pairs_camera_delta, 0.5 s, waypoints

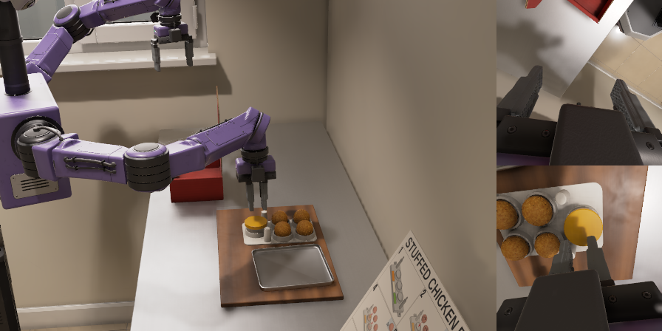R 24 99 1724, 5 94 33, -99 10 -11, 22. L -229 -310 2075, 3 91 41, -89 21 -40, 94. Base. Camera 880, -3 -91 -41

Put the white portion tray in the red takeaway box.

R: position x=+12 y=-4 z=+23 rotation rx=+5.5 ry=+34.0 rz=+14.7 | L: position x=-1 y=+0 z=+0
